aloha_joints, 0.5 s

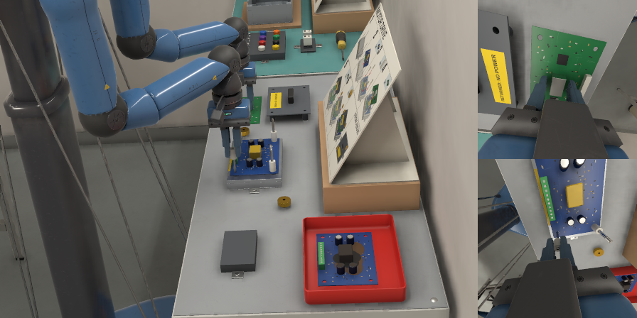R joints -47 -3 99 0 -97 -45, 309 34 94, 0 0 -100, 100 4 0, 14. L joints 47 -7 91 0 -83 -135, 284 436 18, 0 0 -100, -100 -4 0, 42. Torso joints 816. Base. Camera 568 -1592 987, -13 86 -49, 99 10 -9
[0.824, -0.130, 1.583, 0.001, -1.454, -2.353, 0.44, -0.828, -0.045, 1.735, 0.000, -1.696, -0.783, 0.15, 0.816, 0.000, 0.000, 0.000]

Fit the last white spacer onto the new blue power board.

[0.824, -0.129, 1.582, 0.001, -1.454, -2.353, 0.44, -0.828, -0.039, 1.608, -0.001, -1.571, -0.783, 0.00, 0.816, 0.000, 0.000, 0.000]
